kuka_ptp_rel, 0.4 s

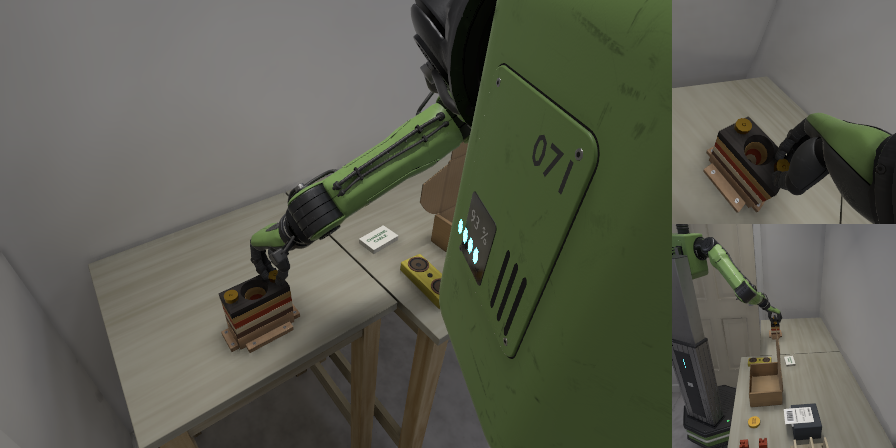R joints -39 52 115 -59 85, 295 -428 124, 1 -1 -100, 70 -71 2, 16, tips 16 31 124, 24 61 125, 6 64 126, -10 42 59. Torso joints 928. Base. Camera 212 136 686, -5 -78 -62, -100 8 -2

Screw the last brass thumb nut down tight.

PTP_REL {A1 0.06, A2 -0.03, A3 -0.04, A4 0.00, A5 -0.06}
GRIP(35.0)
SET_thumb({thumb_x -0.2, thumb_y -8.2, thumb_z 0.9})
SET_index({index_x 0.0, index_y 8.2, index_z 0.9})
SET_middle({middle_x -0.1, middle_y 6.1, middle_z -0.2})
SET_ring({ring_x 0.0, ring_y -1.5, ring_z 5.7})
